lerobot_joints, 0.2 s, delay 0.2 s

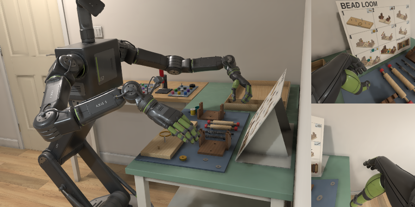R joints 42 57 -35 107 36 -63 70, 586 -314 174, 36 28 -89, 87 -44 21, 96, tips 15 -12 123, 21 106 124, 4 106 125, -13 107 122, -28 104 102. L joints 62 34 -38 42 91 -66 -11, 655 277 106, -13 -57 -81, -98 20 1, 27, tips 15 -26 124, 21 -68 125, 4 -67 125, -12 -68 122, -27 -71 109. Torso joints 405. Base. Camera 927 -1214 608, -41 85 -31, 91 41 -9
{"right_j1.pos": 42.0, "right_j2.pos": 57.1, "right_j3.pos": -34.9, "right_j4.pos": 106.7, "right_j5.pos": 36.4, "right_j6.pos": -63.3, "right_j7.pos": 69.6, "right_grip.pos": 100, "right_thumb_x.pos": 15.0, "right_thumb_y.pos": -12.1, "right_thumb_z.pos": 123.1, "right_index_x.pos": 21.1, "right_index_y.pos": 105.7, "right_index_z.pos": 124.2, "right_middle_x.pos": 4.0, "right_middle_y.pos": 106.3, "right_middle_z.pos": 125.3, "right_ring_x.pos": -12.5, "right_ring_y.pos": 106.7, "right_ring_z.pos": 121.6, "right_little_x.pos": -28.1, "right_little_y.pos": 104.4, "right_little_z.pos": 102.2, "left_j1.pos": 62.0, "left_j2.pos": 34.0, "left_j3.pos": -38.0, "left_j4.pos": 42.4, "left_j5.pos": 90.5, "left_j6.pos": -66.4, "left_j7.pos": -10.7, "left_grip.pos": 28, "left_thumb_x.pos": 14.7, "left_thumb_y.pos": -25.6, "left_thumb_z.pos": 124.4, "left_index_x.pos": 21.0, "left_index_y.pos": -67.6, "left_index_z.pos": 125.3, "left_middle_x.pos": 4.1, "left_middle_y.pos": -67.5, "left_middle_z.pos": 125.2, "left_ring_x.pos": -12.4, "left_ring_y.pos": -68.4, "left_ring_z.pos": 121.6, "left_little_x.pos": -27.3, "left_little_y.pos": -70.9, "left_little_z.pos": 109.1, "t1.pos": 404.9, "forward.pos": 0.0, "left.pos": 0.0, "turn_left.pos": 0.0}

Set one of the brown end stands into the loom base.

{"right_j1.pos": 42.0, "right_j2.pos": 57.2, "right_j3.pos": -34.9, "right_j4.pos": 106.8, "right_j5.pos": 36.4, "right_j6.pos": -63.4, "right_j7.pos": 69.7, "right_grip.pos": 100, "right_thumb_x.pos": 14.9, "right_thumb_y.pos": -12.0, "right_thumb_z.pos": 123.1, "right_index_x.pos": 21.1, "right_index_y.pos": 105.6, "right_index_z.pos": 124.3, "right_middle_x.pos": 3.9, "right_middle_y.pos": 106.3, "right_middle_z.pos": 125.3, "right_ring_x.pos": -12.6, "right_ring_y.pos": 106.7, "right_ring_z.pos": 121.6, "right_little_x.pos": -28.2, "right_little_y.pos": 104.3, "right_little_z.pos": 102.2, "left_j1.pos": 56.0, "left_j2.pos": 38.5, "left_j3.pos": -35.1, "left_j4.pos": 52.4, "left_j5.pos": 93.5, "left_j6.pos": -66.1, "left_j7.pos": -5.9, "left_grip.pos": 28, "left_thumb_x.pos": 14.7, "left_thumb_y.pos": -26.2, "left_thumb_z.pos": 123.9, "left_index_x.pos": 20.9, "left_index_y.pos": -67.5, "left_index_z.pos": 125.4, "left_middle_x.pos": 4.1, "left_middle_y.pos": -67.0, "left_middle_z.pos": 124.4, "left_ring_x.pos": -12.5, "left_ring_y.pos": -68.5, "left_ring_z.pos": 121.7, "left_little_x.pos": -27.2, "left_little_y.pos": -70.7, "left_little_z.pos": 109.1, "t1.pos": 404.9, "forward.pos": 0.1, "left.pos": 0.0, "turn_left.pos": 0.0}
